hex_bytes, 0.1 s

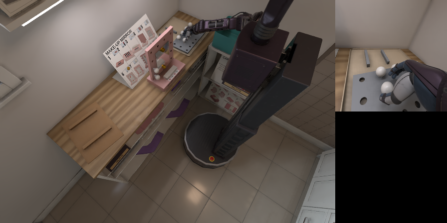R 99 955 1088, -42 90 -8, -18 0 98, 47, tips 13 10 104, 20 69 105, 6 69 105, -9 34 55, -18 33 50. Base. Camera 1817, -3 90 43, 100 4 0

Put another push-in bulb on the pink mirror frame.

7DA7FB84280080080088D8008208008007DF8008007E0800800800800800800800800800800
